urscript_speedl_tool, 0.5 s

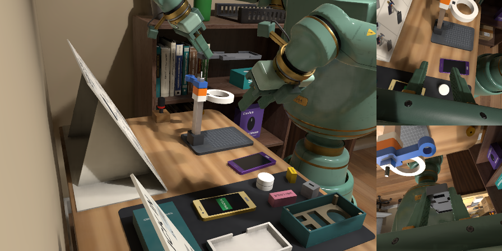R 54 180 882, 57 78 26, -41 0 91, 34. L 149 226 615, -28 76 58, 91 2 42, 40. Base. Camera 432, 2 42 91, 100 -5 0

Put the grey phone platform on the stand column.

speedl(in_tool([0.065, -0.117, -0.027, -0.01, 0.01, 0.00]), a=5) # right
rq_move(204) # right
speedl(in_tool([0.000, 0.000, 0.000, 0.00, 0.00, 0.00]), a=5) # left
rq_move(162) # left
set_base([0.000, 0.000, 0.000])
